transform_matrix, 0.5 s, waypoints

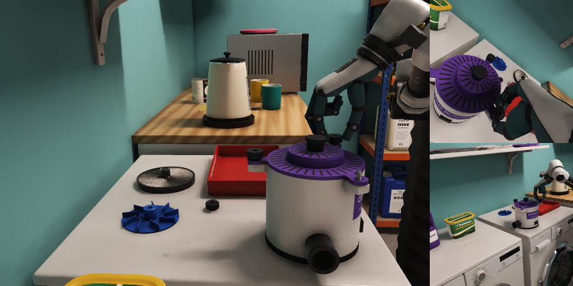R 416 -331 171, 1 0 -100, 27 -96 0, 24, tips 14 27 124, 24 65 125, 6 67 125, -10 40 66, -22 39 59. Base. Camera 1108 -275 354, -88 -38 -28, -38 92 -3
matrix: 0.963 0.268 0.008 0.416 0.268 -0.963 0.002 -0.331 0.008 0.000 -1.000 0.171; gripper: 0.024; thumb: 0.014 0.027 0.124; index: 0.024 0.065 0.125; middle: 0.006 0.067 0.125; ring: -0.010 0.040 0.066; little: -0.022 0.039 0.059
base: 0.000 0.000 0.000

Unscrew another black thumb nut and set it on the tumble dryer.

matrix: 0.911 0.413 0.000 0.416 0.413 -0.911 -0.003 -0.330 -0.001 0.003 -1.000 0.171; gripper: 0.007; thumb: 0.015 0.035 0.123; index: 0.023 0.061 0.124; middle: 0.006 0.063 0.124; ring: -0.010 0.040 0.063; little: -0.021 0.040 0.057
